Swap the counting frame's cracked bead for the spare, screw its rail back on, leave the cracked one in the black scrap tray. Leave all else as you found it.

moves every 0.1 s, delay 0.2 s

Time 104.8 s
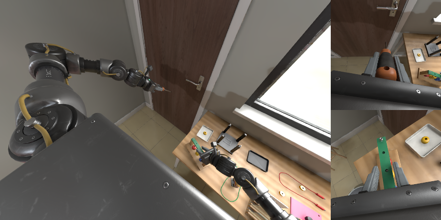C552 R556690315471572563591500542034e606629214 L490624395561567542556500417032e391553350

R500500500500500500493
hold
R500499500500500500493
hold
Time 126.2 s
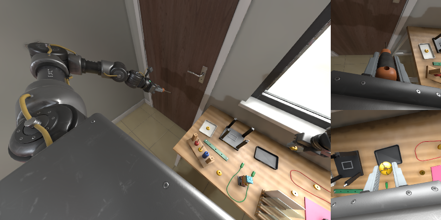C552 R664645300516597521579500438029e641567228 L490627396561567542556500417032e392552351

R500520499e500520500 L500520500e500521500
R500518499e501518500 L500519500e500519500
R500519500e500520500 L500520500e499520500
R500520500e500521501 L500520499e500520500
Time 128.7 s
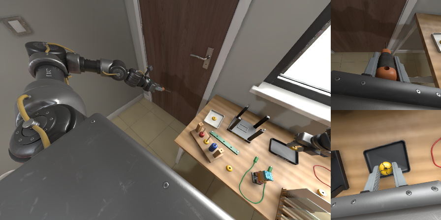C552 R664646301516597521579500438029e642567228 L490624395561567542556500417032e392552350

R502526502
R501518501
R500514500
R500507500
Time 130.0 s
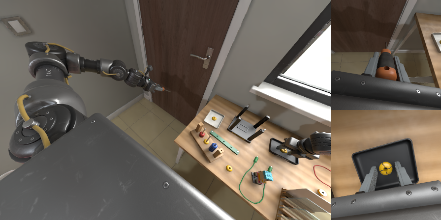C552 R665660302517597520579499438042e638575232 L490624395561567542556500417032e392552350

R500486500
R500474499501499501500
R500464499
R500452499
R500444500e507465497
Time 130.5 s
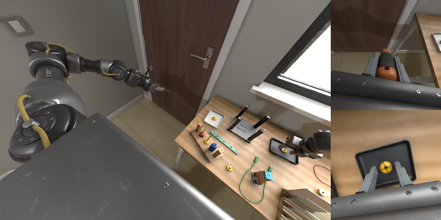C552 R665655302516597520579500439042e639573231 L490624395561567542556500417032e392552350

R499438501e506452499
R498437501e504445500
R493443504e500448502
R485455509e496457507
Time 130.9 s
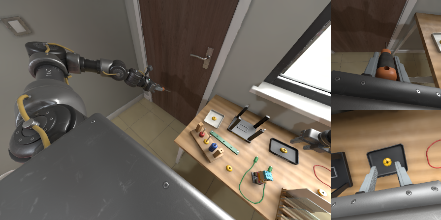C552 R665635302516596521579500439042e642560229 L490624395561567542556500417032e392552350

R471472518499498500500e491465516
R459486526e486469525
R449496532500497500500e483478531
R445498534500497500500e482488532
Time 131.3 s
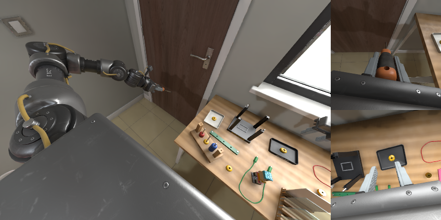C552 R660617305516596521580500440042e641543231 L490625396562567542556500417032e392552351

R444500535500497500500e480496535
R445500535500497501500e476493537
R445500535500497501500e472492539
R444499535500497500500e469493539
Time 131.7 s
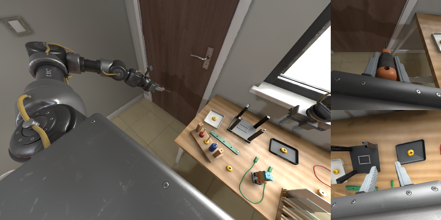C552 R639615318515596522582500443042e634536244 L490625395561567542556500417032e392552350

R443500535500497500500e466498540
R443500535500497500500e464500538
R444500535500497500500e461502537
R445500535500496500500e458503536
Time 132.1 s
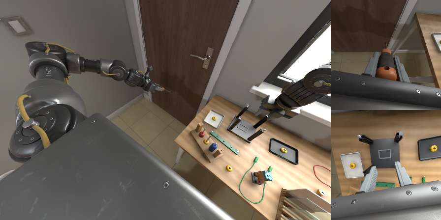C552 R618615332514597522584500446042e622534260 L490625395561567542556500417032e392552350

R445500535e454502534
R447502533500497500500
R455510528
R466522521501498500500
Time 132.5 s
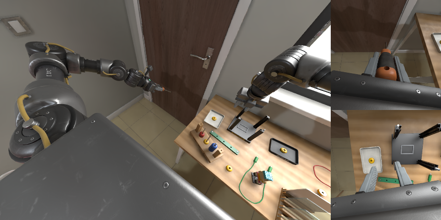C552 R596616346513597522586500450042e606535274 L490625395561567542556500417032e392552350

R481539512
R492551505
R498555501
R500550500
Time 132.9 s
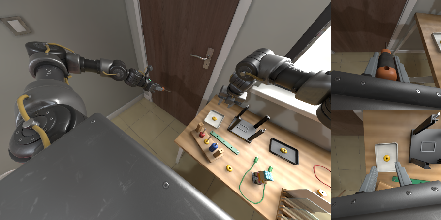C552 R582623355513597523588500452042e592541283 L490625395562567542556500417032e392552350

R500536500
R500523500
R500510500
hold
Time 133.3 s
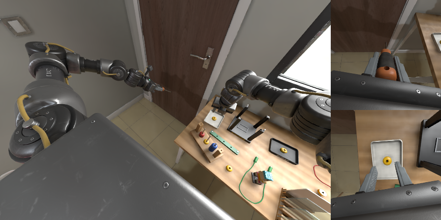C552 R581643355512597523588500452042e590554285 L490625395561567542556500417032e392552350

hold
hold
hold
R501505500
R501511500
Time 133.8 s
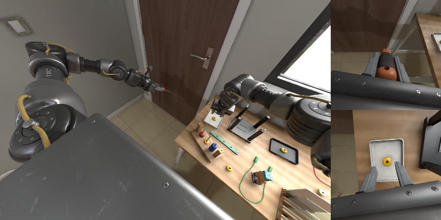C552 R581645355512596523588500452042e589556285 L490625395561567542556500417032e392552350

R502521501499499500500
R503526503
R502526503
R501521501
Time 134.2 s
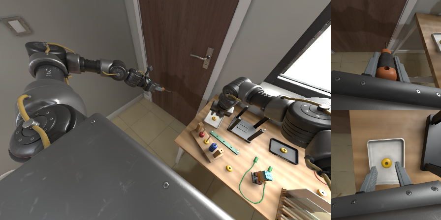C552 R582651356512597522588500452042e588559285 L490624395561567542556500417032e392552350

R500516500
R501513499
R500507500
hold
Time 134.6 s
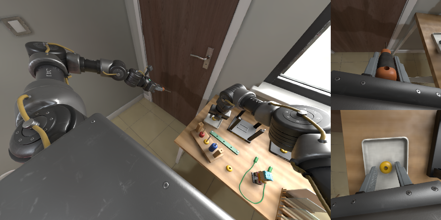C552 R582659356512597522588500452042e584566286 L490625395561567542556500417032e392552350

hold
hold
R500500499500500500495
hold
R500500500500500500495
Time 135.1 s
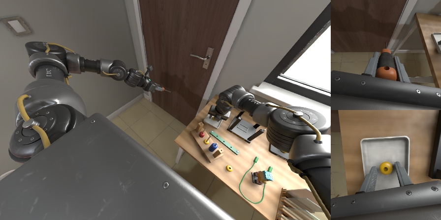C552 R582660356512597522588500452042e584567286 L490625395561567542556500417032e392552350

hold
R500499500500500500495
hold
R500500500500500500495
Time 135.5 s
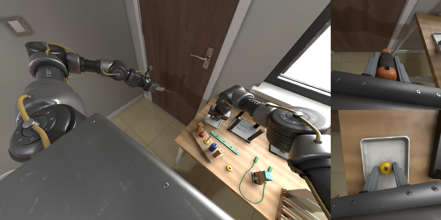C552 R582660356512597522588500452033e583567286 L490625395561567542556500417032e392552350

R500500500
hold
R500500499500500500505
hold
hold
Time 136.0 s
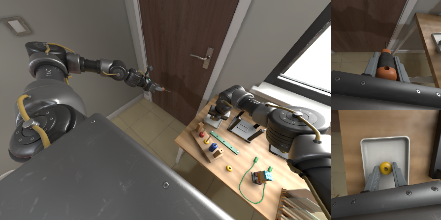C552 R582660356512597522588500452029e583567286 L490625395561567542556500417032e392552350

hold
R501498500 L500498500
R500495500e500496500 L500495500e499496500
R500490500e500491500 L500489500e499490500
R500484500e500485500 L500483499e500484500
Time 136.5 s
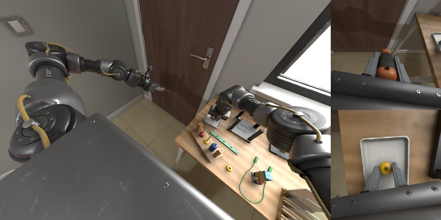C552 R582660356512597522588500452029e584567286 L490624395561567542556500417032e392552350

R500479499e501481500 L500479499e499482499
R500474499e502476500 L500474499e499478499
R500474499e502475500 L500474500e499477499
R501478500e500479500 L500478500e500479500
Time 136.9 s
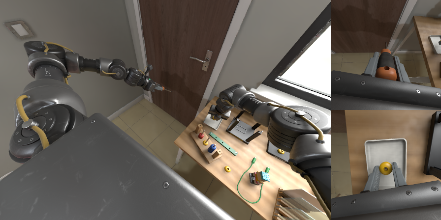C552 R582659356512597522588500452029e584568286 L490623395562567542556500417032e391553350

R501480500e500480500 L500480500e500480500
R500481500e500481500 L500481500e500481500
R499482500e499483500 L500482499e499481500
R500480499e500481500 L500480499e500481500
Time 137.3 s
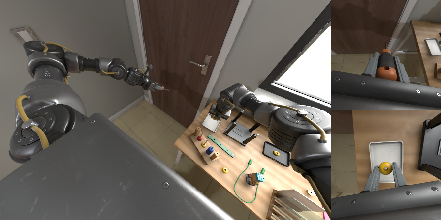C552 R582658356512597522588500452029e584567286 L490622396561567542556500417032e391552350

R500479499e500479500 L500478499e500479500
R500477500e500477499 L500477500e499478500
R500478500e499478500 L500478500e500478500
R500477500e500477500 L500477500e500477500
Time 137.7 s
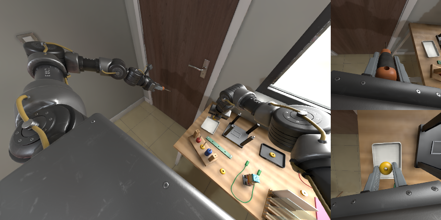C552 R582658356512597522588500452029e584567286 L490623395561567542556500417032e391553350

R500480499e500480500 L501479499e500479500
R500477500e500478500 L501476499e499477500
R501478499e500478500 L500478499e500478500
R500477500e500476500 L500476500e500477500
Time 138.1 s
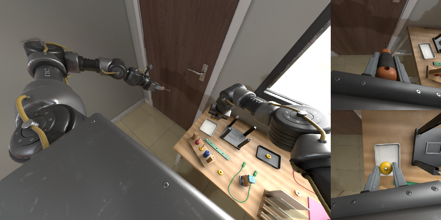C552 R582659356512597522588500452029e584567286 L490623395562567542556500417032e391553350

R500480499e500479500 L500480500e500480500
R500478500e500478500 L500477500e500479500
R500478500e500479500 L500478500e500478500
R500479500e500479500 L500478500e500479500
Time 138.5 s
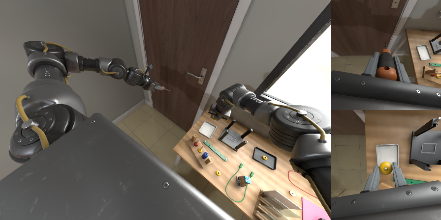C552 R582658356512597522588500452029e584567286 L490623396561567542556500417032e391552350

R500481499e500481500 L500481499e500481500
R500480499e500481500 L500480499e500481500
R500479500e499480500 L500479500e500478501
R500481500e499480500 L500481500e501478501
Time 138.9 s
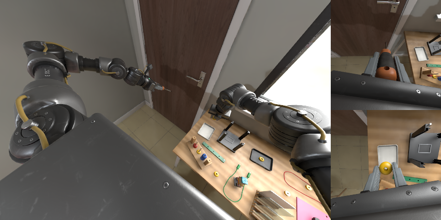C552 R582658356512597522588500452029e584567286 L490623395561567542556500417032e391552350

R500486500e498484500 L500486499e501482501
R500492500e498490500 L500491499e501489500
Re498496499
hold
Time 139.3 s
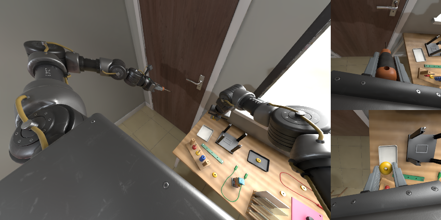C552 R582659356512597522588500452029e584567286 L490624395561567542556500417032e392552350

R500499500
hold
hold
R498502494500497500500
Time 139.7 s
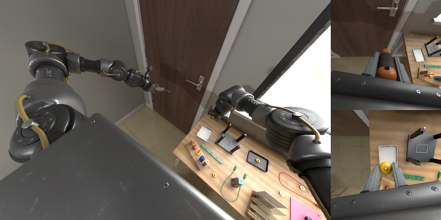C552 R582661356512597522588500452029e583568286 L490625395561567542556500417032e392551350

R494507487500493500500
R487514475501485500500
R480521464501478500500
R474527454500472500500 L501499499
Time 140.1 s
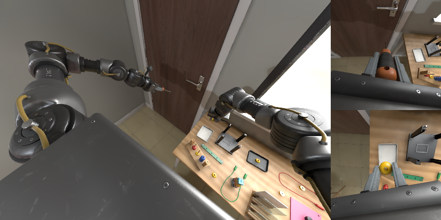C552 R581662353511597523591500458029e586567285 L490625395562567542556500417032e392551350

R471530448500469500500
R469532446500467501500
R468532445500467501500
R471529450499469501500
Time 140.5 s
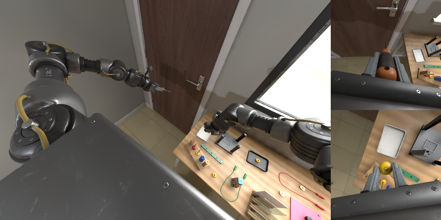C552 R570673336502596527600499494029e599570278 L490625395561567542556500417032e392552351

R474526455500473500500e510521487
R482519467500480500500e508520488
R488512478500487500500e505513492
R495505490e502504497
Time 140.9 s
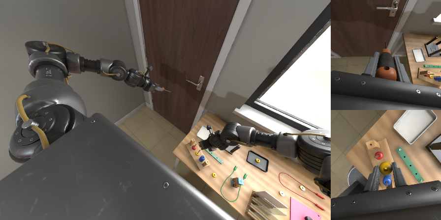C552 R559684317492596525594499533029e605576273 L490625395561567542556500417032e392551350

Re500501500
hold
hold
R500500500500499500500
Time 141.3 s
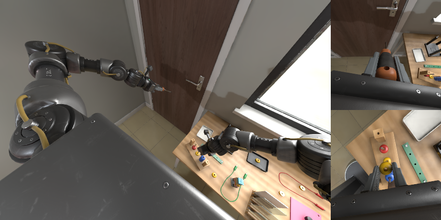C552 R557686313490596524591499541029e606579271 L490624395561567542556500417032e392551350

hold
hold
hold
R500503500
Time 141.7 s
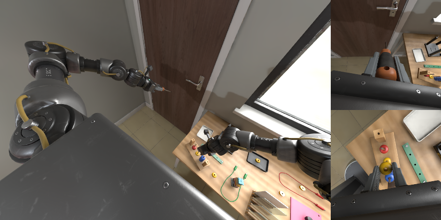C552 R557686313489596524591499542029e606579271 L490624395561567542556500417032e392551350

R499507499
R499511499
R500512500
R501514500e498514495
R500518500e498521491
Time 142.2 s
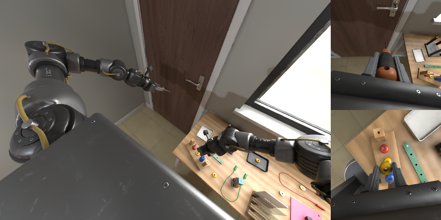C552 R557688313489596524591500541029e605581271 L490624395561567542556500417032e392551350

R500524499
R500528499
R500529499
R500527500
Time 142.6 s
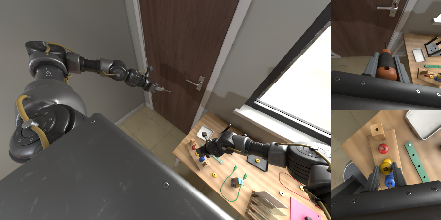C552 R557696313489597524591500541029e604589268 L490625395561567542556500417032e392552350

R500522500
R500516500e495515494
hold
R501503500
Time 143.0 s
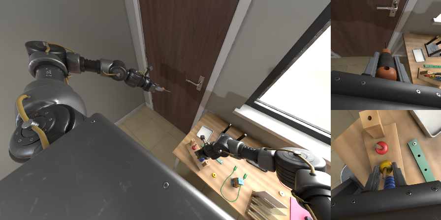C552 R557706313489596524591500542029e600596267 L490625395561567542556500417032e392552350

hold
hold
hold
R500500499500500500510
